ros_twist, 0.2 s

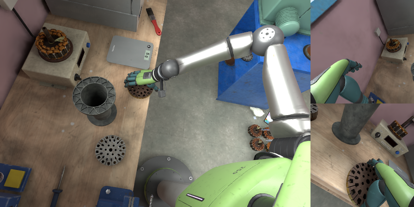R 554 -81 3, -4 -4 -100, 68 73 -5, 96, tips 15 -36 106, 21 131 106, 4 132 108, -13 131 105, -31 125 83. L 521 382 478, 0 0 -100, -98 -19 0, 96, tips 15 12 123, 21 -106 124, 4 -106 125, -13 -107 122, -28 -104 102. Camera 259 174 823, 23 -30 -93, -55 -82 13

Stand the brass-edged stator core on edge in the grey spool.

right_twist: {linear: {x: -0.060, y: -0.065, z: -0.002}, angular: {x: 0.00, y: 0.00, z: 0.00}}
right_gripper: {position: 0.096}
right_thumb: {thumb_x: 0.000, thumb_y: 0.000, thumb_z: 0.000}
right_index: {index_x: 0.000, index_y: 0.000, index_z: 0.000}
right_middle: {middle_x: 0.000, middle_y: 0.000, middle_z: 0.000}
right_ring: {ring_x: 0.000, ring_y: 0.000, ring_z: 0.000}
right_little: {little_x: 0.000, little_y: 0.000, little_z: 0.000}
left_twist: {linear: {x: -0.001, y: 0.001, z: 0.000}, angular: {x: 0.00, y: 0.00, z: 0.00}}
left_gripper: {position: 0.096}
left_thumb: {thumb_x: 0.000, thumb_y: 0.000, thumb_z: 0.000}
left_index: {index_x: 0.000, index_y: 0.000, index_z: 0.000}
left_middle: {middle_x: 0.000, middle_y: 0.000, middle_z: 0.000}
left_ring: {ring_x: 0.000, ring_y: 0.000, ring_z: 0.000}
left_little: {little_x: 0.000, little_y: 0.000, little_z: 0.000}
